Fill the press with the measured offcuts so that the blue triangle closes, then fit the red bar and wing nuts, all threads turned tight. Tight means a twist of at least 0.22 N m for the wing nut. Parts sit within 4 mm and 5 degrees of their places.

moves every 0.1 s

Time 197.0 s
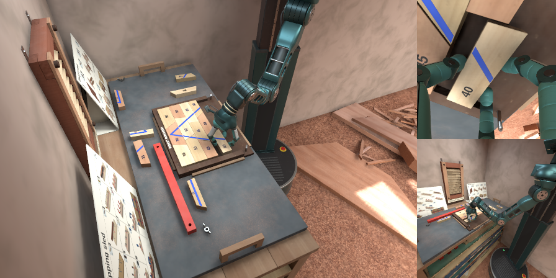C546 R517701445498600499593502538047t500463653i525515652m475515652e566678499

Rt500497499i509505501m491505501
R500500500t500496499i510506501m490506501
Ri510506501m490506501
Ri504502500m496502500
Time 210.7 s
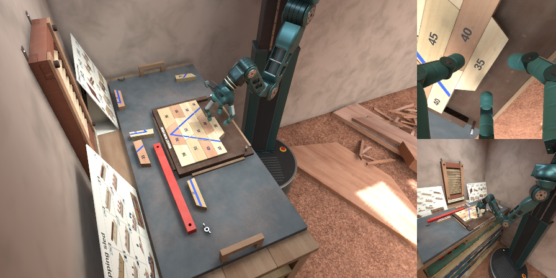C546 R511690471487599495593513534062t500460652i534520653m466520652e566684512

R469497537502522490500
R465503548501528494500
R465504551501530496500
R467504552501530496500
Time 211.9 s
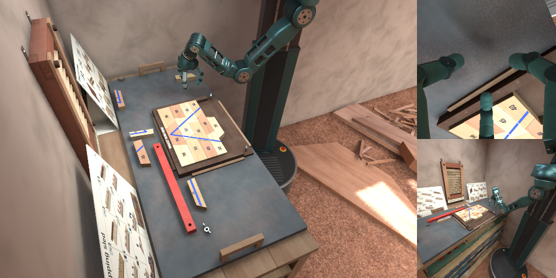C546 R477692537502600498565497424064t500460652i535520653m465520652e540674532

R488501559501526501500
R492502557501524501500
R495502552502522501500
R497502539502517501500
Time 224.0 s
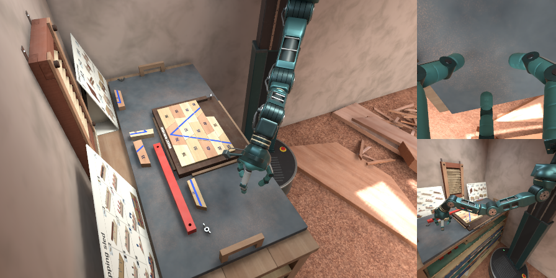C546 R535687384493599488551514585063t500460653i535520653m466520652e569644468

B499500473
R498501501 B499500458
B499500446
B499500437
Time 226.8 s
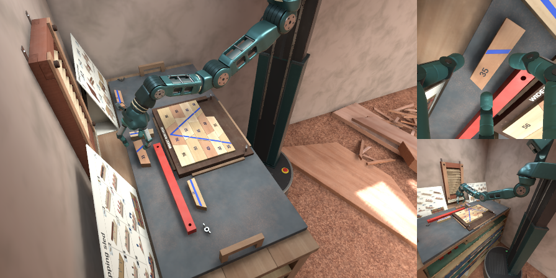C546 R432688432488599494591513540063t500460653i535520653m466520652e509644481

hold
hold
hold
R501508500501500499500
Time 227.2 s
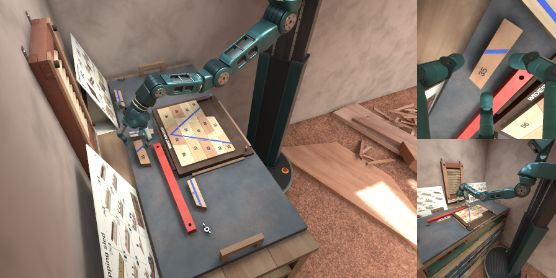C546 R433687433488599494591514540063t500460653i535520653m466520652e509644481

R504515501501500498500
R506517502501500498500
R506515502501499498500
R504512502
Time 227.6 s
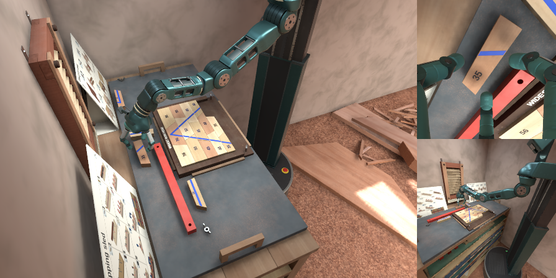C546 R435694433490599496591511540063t500460653i535520653m466520652e510646481

R501509501
R499510500
R500514500
R500516500
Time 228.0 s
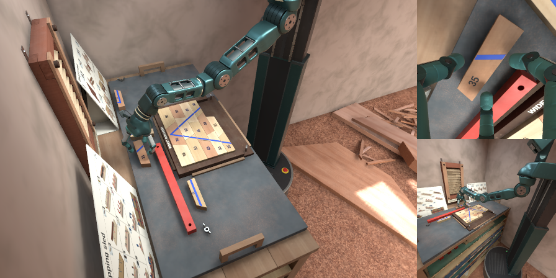C546 R435698433491599496591510541063t500460653i535520653m466520652e510647481

R500517500
R500514500
R500510500
R500505500
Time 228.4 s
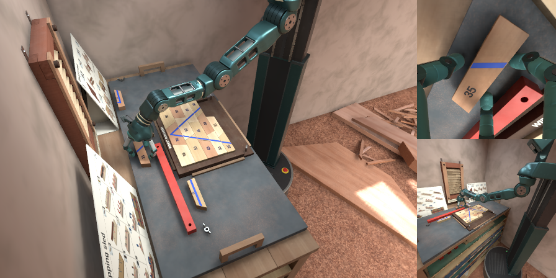C546 R435704433491599496591510541063t500460653i535520653m466520652e510647482

hold
hold
Rt500506500i495497500m505497500
Rt500512500i490494500m509495500
Rt500512500i489494500m510494500
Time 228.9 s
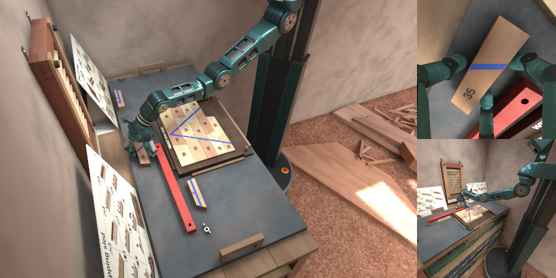C546 R435705433491599496591510541054t500466653i531518653m469518652e510647482

Rt500502499i498499499m501499499
Rt500504498i495497497m504497498
Rt500508496i491495495m509495496
Rt500510496i488493495m511493496
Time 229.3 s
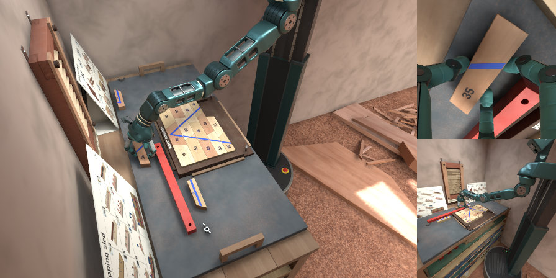C546 R435705433491599496591510541045t500467652i525515651m474515651e510647482

Rt500510497i490494497
Rt500512497i492495498
Rt500512497i492495498
hold
hold
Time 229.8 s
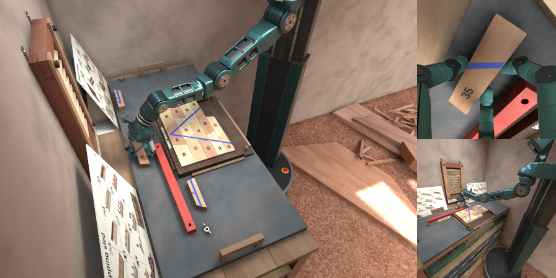C546 R435705433491599496591510541042t500467653i523513651m477514651e510647482

R501483499
R505468498
R520465492501498500500
R538474486501496498500
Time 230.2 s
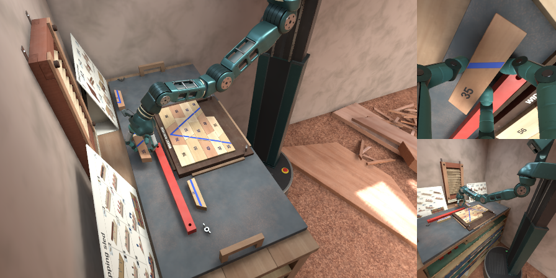C546 R440694431491600496590510542041t500467653i523513651m477513650e512649481

R553483483502495498500
R561491485502494497500
R567496488503493497500
R568499492502493497500
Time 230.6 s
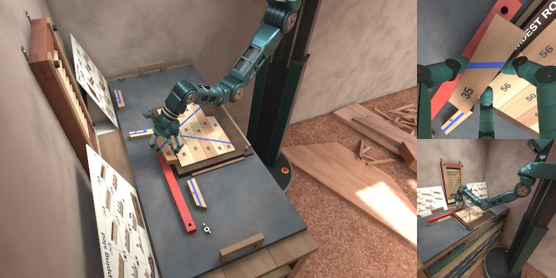C546 R466690425494600498586506551041t500466653i523513651m477513650e524661478

R568500496502492498500
R568501499501492498500
R568501501500491499500i493495497m506495498
R568501503500490500500i493495497m506495498
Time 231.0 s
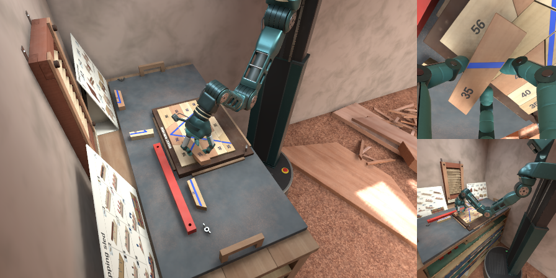C546 R494690424495600497579506561041t500466653i523513651m477513651e539672479

R568501507499489500500i493495497m505495498
R568500510498489500500i494495497m505495498
R567500514498488501500i494495497m505495498
R566498517497487501500i494494497m505495498
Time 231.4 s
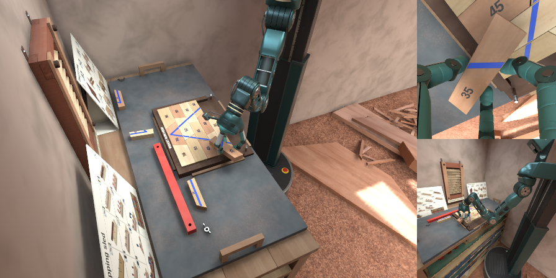C546 R522690428494600493568509573041t500466653i523513651m477513651e554682485

R563496520495486501500i494494497m505495498
R557494521494486502500i494494497m505495498
R545494518496489502500i494494497m505495498
R530495513497492501500i494494497m505495498
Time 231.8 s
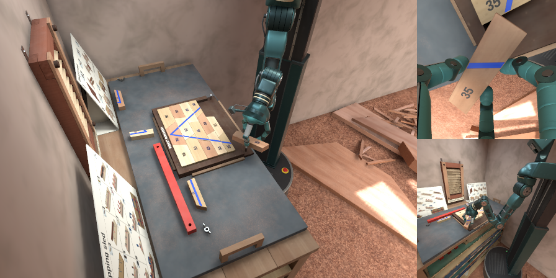C546 R542688435492599485555517582041t500466653i523513651m477513651e565688494

R515498506i494494497m505494498
Ri494494497m505494498
Ri494494497m505494498
Ri494494497m504494498
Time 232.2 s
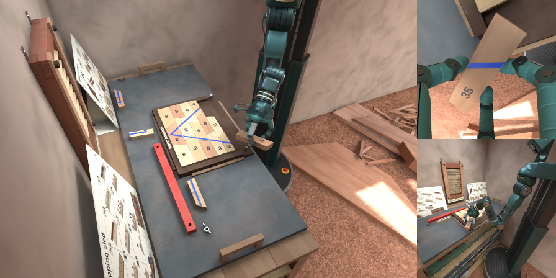C546 R546687436493598484552518584041t500466653i523513651m477513651e566689496

Ri494494497m504494498 B499500500
Ri494494497m504494498 B490500497
Ri494493497m504494498 B475500492
Ri494493497m504494498 B461500488
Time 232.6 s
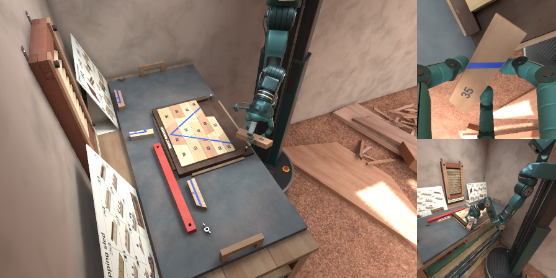C546 R547688441493599485553517583041t500466653i523513651m477513651e568689500

Ri494493497m504494498 B454501486
Ri495493497m504494498 B458500487
Ri495493497m504494498 B471500492
Ri495493497m504494498 B489500496
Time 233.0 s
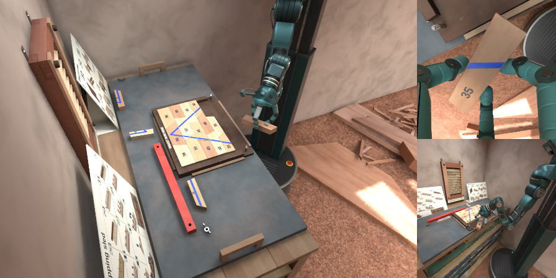C546 R554686458492598483556519581041t500466653i523513651m477513651e576689515

Ri495493497m504494498 B499500490
Ri495493497m504494498 B502500478
Ri495493497m504494498 B501500463
R501497504i495493497m504494498 B501500450
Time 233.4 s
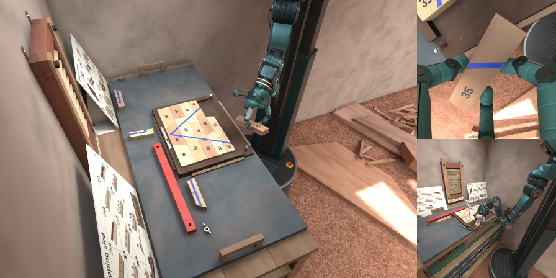C546 R545687459491598485562517577041t500466653i523513651m477513651e573689516

Ri495493497m504494498 B500500440
R499500501i495493497m503493498 B500500432
R498501499i495493497m503493498 B501500426
Ri495493497m503493498 B501500423
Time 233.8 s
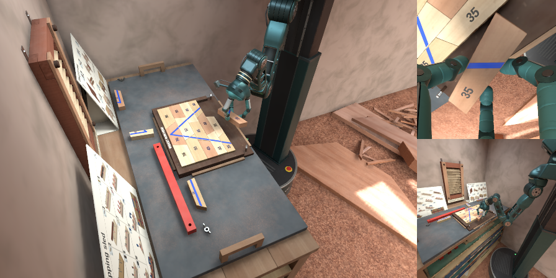C546 R527687469488598487574518565041t500466653i523513651m477513651e565689521

Ri495493497m503493498 B501500423
Ri495493497m503493498 B500500425
Ri495493497m503493498 B500500430
Ri496493497m503493498 B500500438
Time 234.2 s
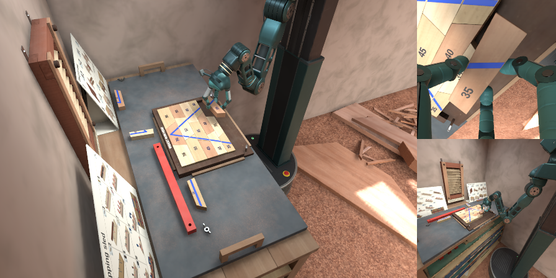C546 R507687488485598490587518545041t500466653i523513651m477513651e556689528

Ri496493497m503493498 B501500448
Ri496493497m503493498 B501500460
Ri496493498m503493498 B500500474
R501500499i496493498m503493498 B500500488
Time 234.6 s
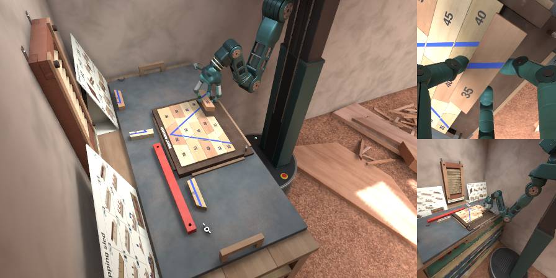C546 R500687497485598491592518536041t500466653i523513651m477513651e552689533

Ri496493498m503493498
Ri496493498m503493498
Ri496493498m503493498
Ri496493498m503493498
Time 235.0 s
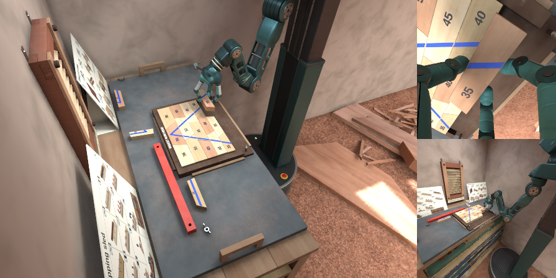C546 R500687497484598491592518536041t500466653i523513651m477513651e552689533

Ri496493498m502493498
Ri496493497m502493498
Ri496493497m502493498
Ri496493498m502493498
Ri496493498m502493498
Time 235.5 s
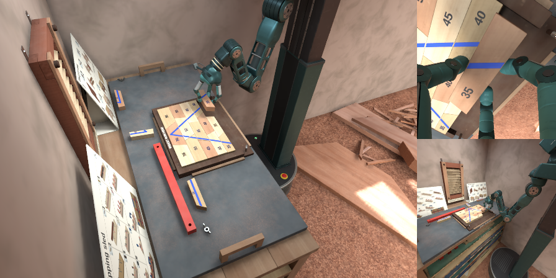C546 R500687497484598491592518536041t500467653i523513651m477513651e552689533

Ri496493498m502493498
R502502502i496493498m502493499
R507507506502500498500t500513496i496493498m502493499
R511511509503500496500i497493498m502493499
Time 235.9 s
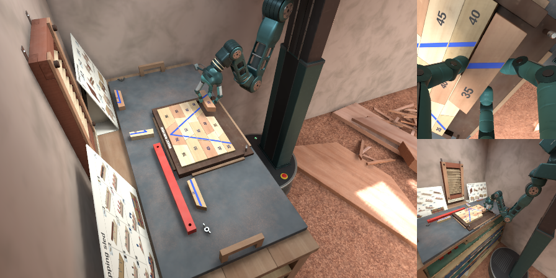C546 R501688498485599492592516536042t500467653i523513651m477514651e553689534

R513513510504499495500i497493498m502493498
R511512509503499496500i497493498m502493498
R506510505i497493498m502493498
R502509502i497492498m502493498
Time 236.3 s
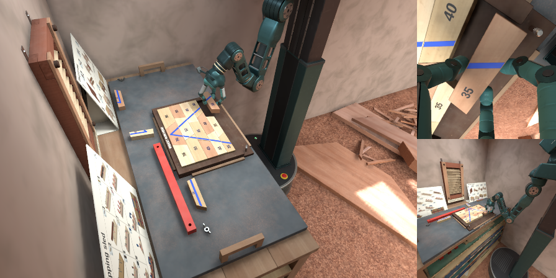C546 R506693502491599496592510537041t500467653i523513651m477514651e557691537

R500511500i497492498m502493498
R500513500i497492498m502493498
R500514500i497492498m502493499
R500513500i497492498m502493499
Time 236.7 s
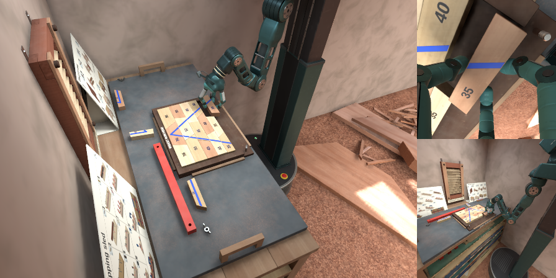C546 R506699502491600496592510537042t500467653i523513651m476514651e560692540

R500510500i497492498m502493499
R500506500i497492498m502493498
R500503500i497492498m502493498
R500502500t500508498i498495499m501496499
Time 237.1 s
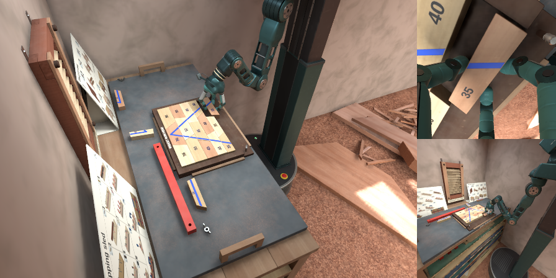C546 R505702502491599496592510537042t500467653i523513651m477514651e562693542

Rt500501500i500499500m500499500
Rt500499500i501500500m499500500
Rt500499500i501501500m498501500
Rt500499499i502501500m498501500
Rt500498499i503502500m497502500
Rt500496499i504503500m496502500
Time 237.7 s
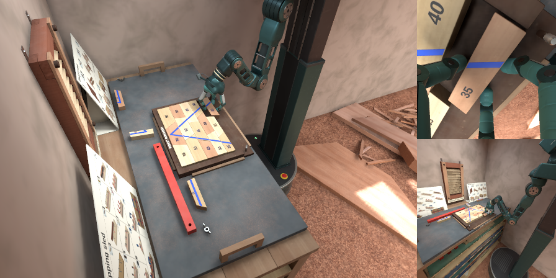C546 R505702502491599496592510537047t500463653i525514651m474515651e562693542

Rt500497500i503502500
Rt500500501i504502501m496502501
Rt500502500i504502501m496502501
R500499500499500502500t500502500
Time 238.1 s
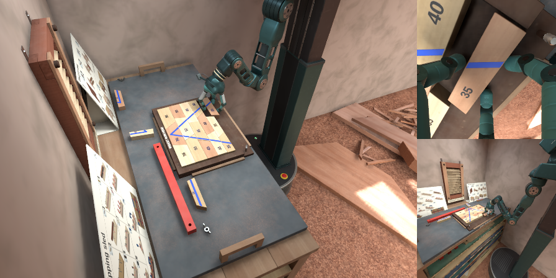C546 R505702502490599496592510537055t500462653i530517652m470518652e562693542

R501497500497500508500i503502501
R502496501495500513500
R502495501494500515500
R502496501494500513500
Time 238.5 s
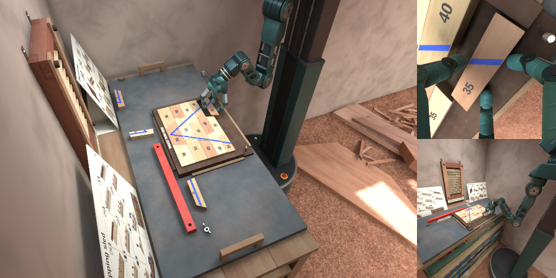C546 R506701502475596490589526536057t500463653i532519653m469518652e570694548

R501497501496500508500
R498499500498500504500
R494500497
R490501496
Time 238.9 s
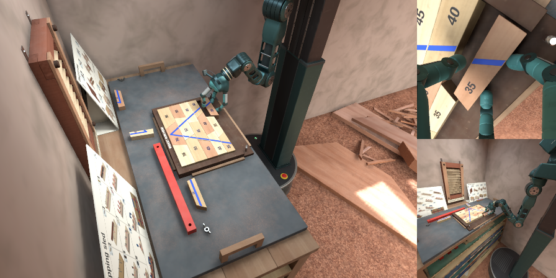C546 R504700501468594487587535535058t500463653i532519653m468518652e573694552

R487500496
R486500496
R488500496
R491500497
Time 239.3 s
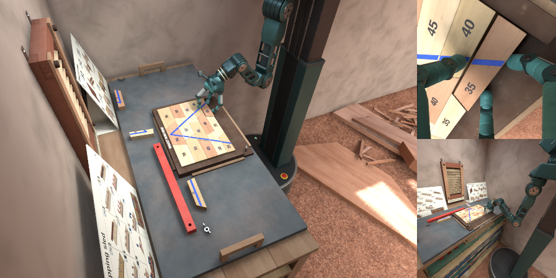C546 R499700500468594487587535535058t500463653i532519653m468518652e570694549

R494500498
R496500499m499500500
R497500498500500501500
R497500498
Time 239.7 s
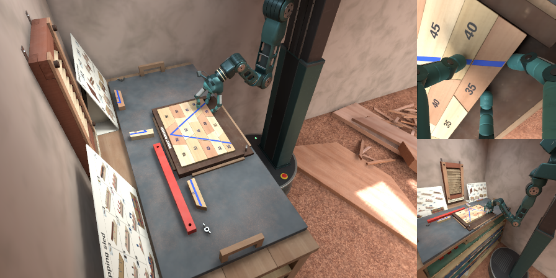C546 R498700499468594487587534535059t500463653i533519653m467519652e569694548

hold
Rm500500501
R498499499
R502497501
R504493502500500499500i499499499m501499500
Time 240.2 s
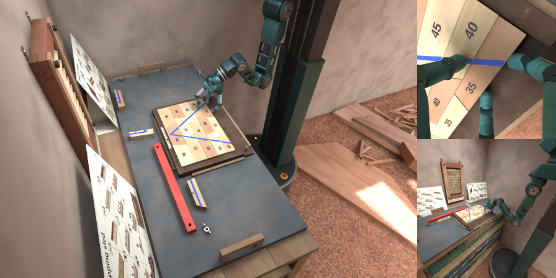C546 R498699500468594487587535535060t500463653i533519653m467519653e569694548

R505486502502500495500
R502479500503502490500
R498476496501505485500
R493479491495511482500i500500501
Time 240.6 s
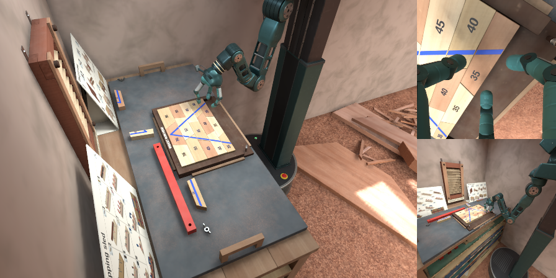C546 R500692499480597489592523533058t500463653i532518652m468519653e558691538

R487489483485521482500
R482498478478530483500
R477502477475535484500
R474501478475536485500
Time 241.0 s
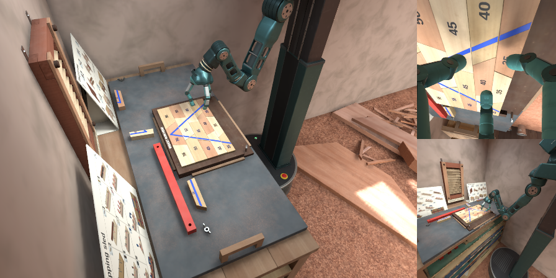C546 R491689490496593462599499485058t500463653i532518653m468519653e547687533

R469499480475536486500
R464497482475536486500
R461497485475537487500
R458496489476538488500
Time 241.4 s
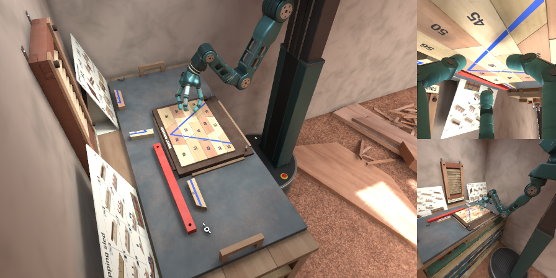C546 R476688482485575436576467444058t500463653i532518653m468519653e540684533

R456496494476538488500
R453495498476539488500
R452496502477539489500
R451496507477540490500
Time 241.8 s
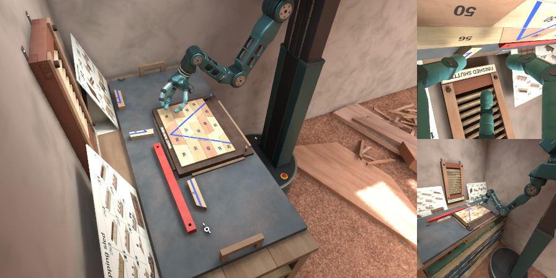C546 R455686482457556429531436430058t500463653i532518653m468519653e534682533

R451497512477540490500
R453498516478539490500
R454499520478540491500
R456500524478540491500
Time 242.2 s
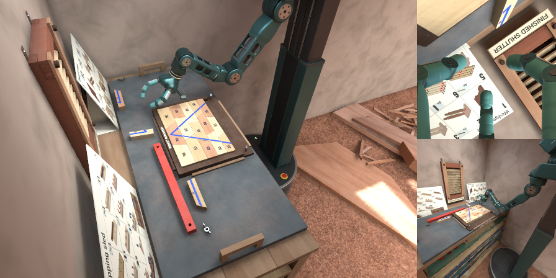C546 R435685490427543447485414451058t500463653i532518653m468519653e528678534

R459501527477540492500
R463501529477540493500
R467502531477540493500
R470501532477540493500
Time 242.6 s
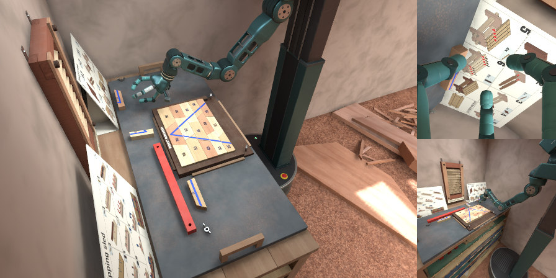C546 R419686504410539481460408498058t500463653i532518653m468519653e522674534

R474502532477540493500
R478501532476540494500
R482501531476539494500
R485502529475539495500
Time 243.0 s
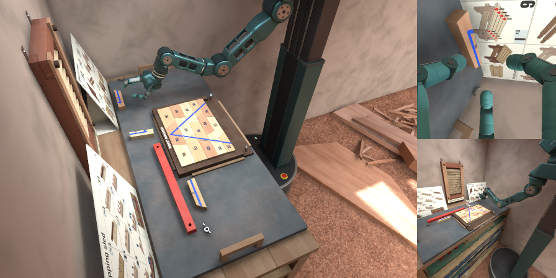C546 R410686518414547518467420551058t500463653i532518653m468519653e515667535

R488502527475539495500
R492503525475538495500
R495503521474537495500
R497503517473538495500
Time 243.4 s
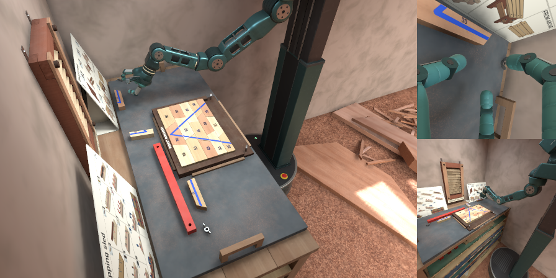C546 R408688529434564541502448585058t500463653i532518653m468519653e509660536

R498501513473537495500
R499501510472537495500
R499501507472536495500
R499501502471536495500
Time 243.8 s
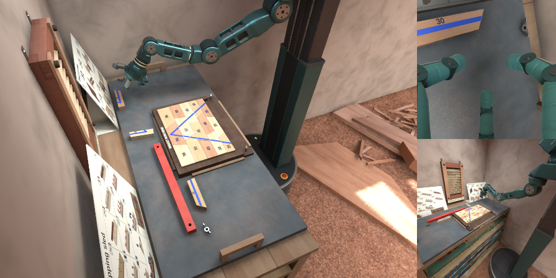C546 R408689532459582540542478588058t500463653i532518653m468519653e503652538

R498499498470536495500
R498498496470535494500
R497496494470533494500
R496496493473530495500
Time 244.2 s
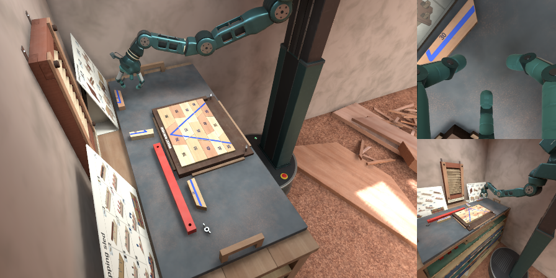C546 R407689530482598512583508555058t500463653i532518653m468519653e498644541

R496496493479523496500
R497497495487515497500
R499498498494507498500
R500500499
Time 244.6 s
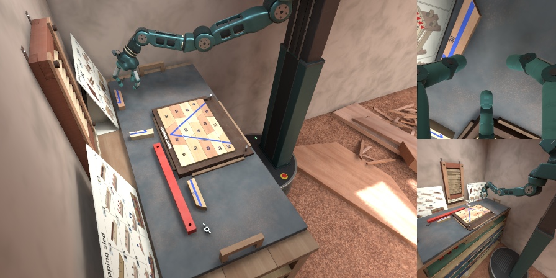C546 R406687528487599499592513536058t500463653i532518653m468519653e496639543

hold
hold
B503500500
B514500500
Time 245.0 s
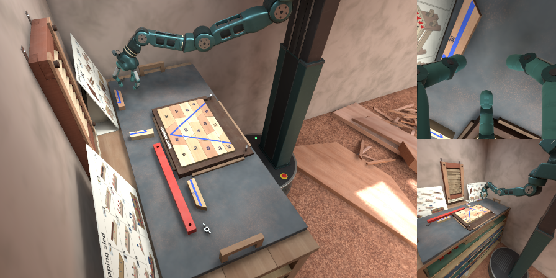C546 R406687527487599499592513536058t500463653i532518653m468519653e495639543

B528500500
B538500501
B538500501
B527500501
